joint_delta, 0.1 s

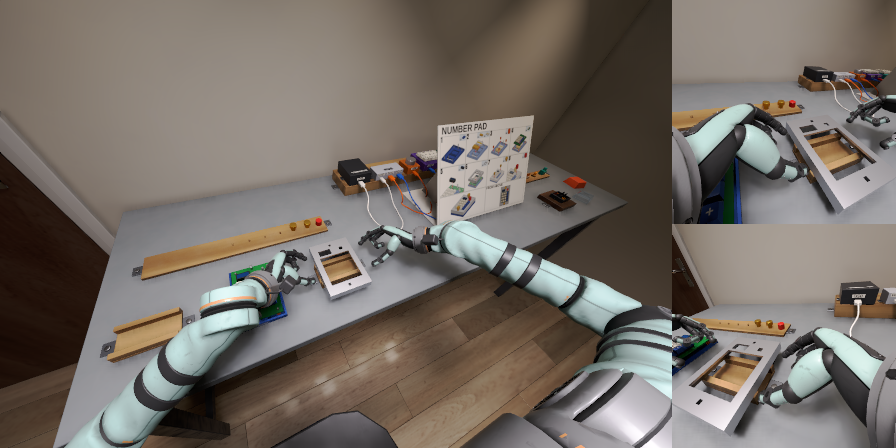R joints 1 72 -3 115 114 -38 32, 449 -286 47, 0 79 -62, 100 0 0, 38, tips 13 5 105, 13 73 106, 5 37 62. L joints 42 14 -45 114 35 -75 108, 450 -123 54, -2 -78 -63, -100 3 -1, 33, tips 13 -8 105, 13 -70 105, 6 -37 62. Torso joints 188. Base. Camera 175 -38 489, 62 -33 -71, -40 -91 8

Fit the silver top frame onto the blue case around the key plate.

R501500499500499500501499t500500500i500500500m500500500 L487487496494473500514501t500500500i500500500m500500500 B500500500
